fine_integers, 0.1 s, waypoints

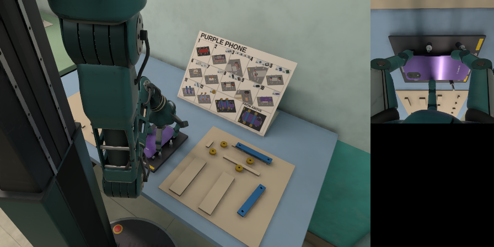R 134 264 42, -1 2 -100, -88 -47 0, 89, tips 0 -53 152, 45 26 152, -46 26 152. Base. Camera 212 -382 719, 0 73 -68, 100 5 6
13385,26352,4192,-26881,16115,326,8910,0,-5341,15242,4533,2617,15236,-4572,2640,15246,0,0,0

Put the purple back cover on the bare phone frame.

13370,26412,4220,-26864,16254,321,9387,0,-5417,15235,4820,2779,15228,-4787,2790,15249,103,0,6
